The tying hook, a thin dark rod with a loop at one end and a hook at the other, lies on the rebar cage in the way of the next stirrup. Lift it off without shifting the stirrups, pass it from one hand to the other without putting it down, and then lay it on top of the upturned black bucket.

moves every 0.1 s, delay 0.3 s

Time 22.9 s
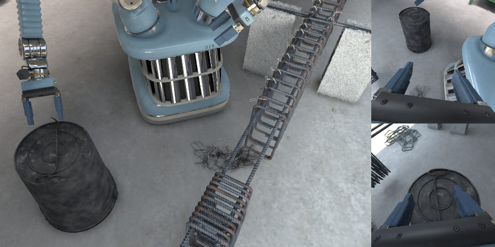C552 R390702410517562423402500478080e394603503 L523670472425564484486509599080e576587547

hold
hold
hold
hold
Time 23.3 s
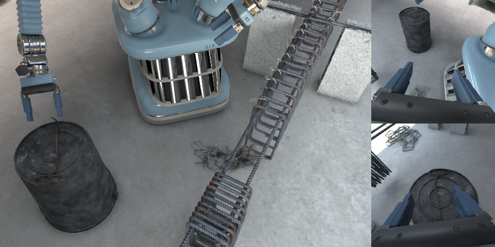C552 R390702410517562423402500478080e394603503 L523670472425564483486509599080e576587547

hold
hold
hold
hold
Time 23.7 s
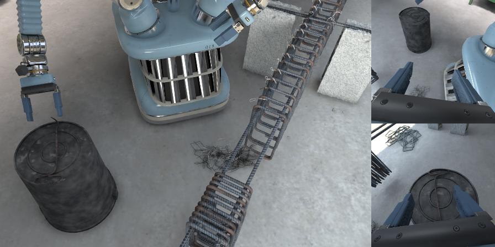C552 R390702410517562423402500478080e394603503 L523670472425564483486509599080e576587547

done
